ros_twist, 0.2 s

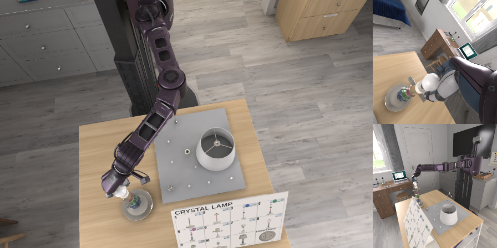R 52 -770 331, 0 0 -100, -73 -68 0, 31, tips 12 10 104, 12 70 105, 5 36 58, -8 33 52, -18 33 47. Base. Camera 324 -924 1248, -8 42 -91, 99 12 -3

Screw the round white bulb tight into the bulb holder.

twist: {linear: {x: 0.001, y: 0.002, z: 0.000}, angular: {x: 0.00, y: 0.00, z: 1.63}}
gripper: {position: 0.031}
thumb: {thumb_x: 0.000, thumb_y: 0.000, thumb_z: 0.000}
index: {index_x: 0.000, index_y: 0.000, index_z: 0.000}
middle: {middle_x: 0.000, middle_y: 0.000, middle_z: 0.007}
ring: {ring_x: 0.000, ring_y: 0.005, ring_z: 0.006}
little: {little_x: 0.000, little_y: 0.000, little_z: 0.000}
cmd_vel: {linear: {x: 0.000, y: 0.000}, angular: {z: 0.00}}
